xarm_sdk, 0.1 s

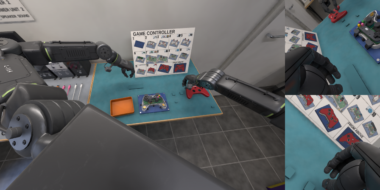R 557 -31 81, -1 0 -100, 81 58 -1, 8, tips 13 29 105, 20 50 106, 6 50 106, -8 34 55, -18 33 50. L 431 305 122, 0 0 -100, -65 76 0, 8, tips 13 -29 104, 20 -50 105, 5 -49 105, -8 -34 56, -18 -33 50. Base. Head 29 59. Camera 113 34 567, 45 25 -86, 48 -88 0
right.set_servo_cartesian([557.0, -30.8, 81.5, -179.6, -0.1, 125.6])
right.set_gripper_position(87)
right.move_thumb(12.5, 29.1, 104.6)
right.move_index(20.5, 49.7, 105.7)
right.move_middle(5.6, 50.2, 105.7)
right.move_ring(-8.0, 34.2, 55.2)
right.move_little(-18.0, 32.7, 50.0)
left.set_servo_cartesian([430.9, 305.3, 122.4, 179.8, -0.1, -139.7])
left.set_gripper_position(84)
left.move_thumb(12.5, -28.9, 104.2)
left.move_index(19.8, -49.7, 105.4)
left.move_middle(5.2, -49.2, 104.9)
left.move_ring(-8.3, -33.7, 55.5)
left.move_little(-17.9, -32.9, 50.1)
base.move(0.0, 0.0, 0.0)
head.move(28.8, 58.6)

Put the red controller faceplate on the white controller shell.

right.set_servo_cartesian([608.3, -85.8, 75.7, -180.1, 0.0, 125.1])
right.set_gripper_position(86)
right.move_thumb(12.3, 28.3, 104.5)
right.move_middle(5.6, 50.6, 105.7)
right.move_ring(-8.0, 34.2, 54.7)
right.move_little(-17.9, 32.7, 50.1)
left.set_servo_cartesian([430.9, 305.5, 122.4, 179.8, -0.1, -139.7])
left.move_thumb(12.4, -28.9, 104.1)
left.move_ring(-8.3, -33.7, 55.6)
left.move_little(-17.8, -32.9, 50.2)
base.move(0.2, -0.1, 0.0)
